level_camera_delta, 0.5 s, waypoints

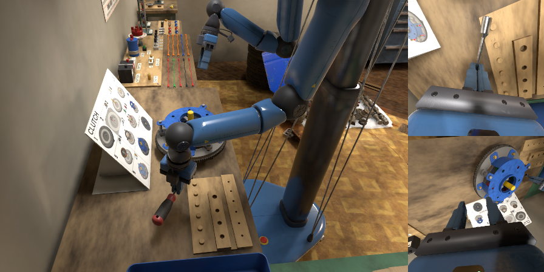R 2 483 1069, -22 89 -40, 21 -36 -91, 46. L -73 661 563, -8 99 9, 92 10 -37, 6. Base. Camera 742, 1 63 78, 100 -1 0

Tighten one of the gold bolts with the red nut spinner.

R528437414462502502500 L521456554505576520494 B500500500
